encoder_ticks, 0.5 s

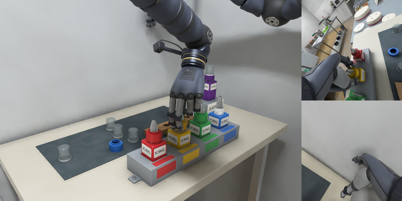R joints 63 26 -40 83 35 -89 31, 680 -190 314, 0 0 -100, 100 0 0, 96, tips 15 -12 123, 21 106 124, 4 106 125, -13 107 122, -28 104 102. L joints 85 -1 -120 86 -79 95 21, 394 37 103, 0 0 -100, 43 -90 0, 32, tips 15 -22 124, 24 -68 125, 6 -69 125, -10 -43 56, -22 -42 51. Torso joints 831. Camera 21 504 374, 67 -66 -34, -70 -72 0
2763,2340,1591,2989,2451,1037,2406,96,15,-12,123,21,106,124,4,106,125,-13,107,122,-28,104,102,3020,2041,687,3024,1152,3126,2281,32,15,-22,124,24,-68,125,6,-69,125,-10,-43,56,-22,-42,51,831

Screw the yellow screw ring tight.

2764,2339,1590,2989,2450,1037,2407,96,15,-12,123,21,106,124,4,106,125,-13,107,122,-28,104,102,2988,2097,735,2964,1261,3095,2475,45,15,-17,124,24,-76,125,6,-77,126,-10,-40,60,-22,-40,54,831
